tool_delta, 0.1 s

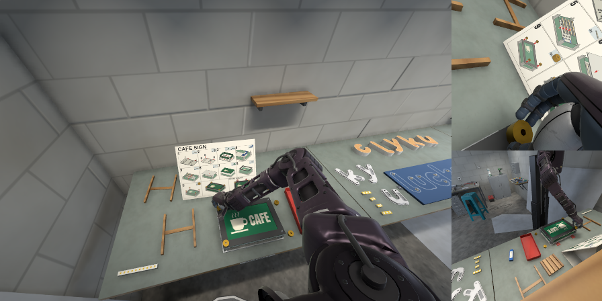R -33 708 377, -1 100 -1, -67 0 75, 24, tips 11 21 104, 20 57 105, 5 58 105, -8 35 47, -18 35 43. Base. Head -28 42. Camera 1607, 0 67 74, 100 0 0

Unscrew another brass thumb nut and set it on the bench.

R500500501500499556498t501502499i500501500m500499500r500500500l501499500 B500500500
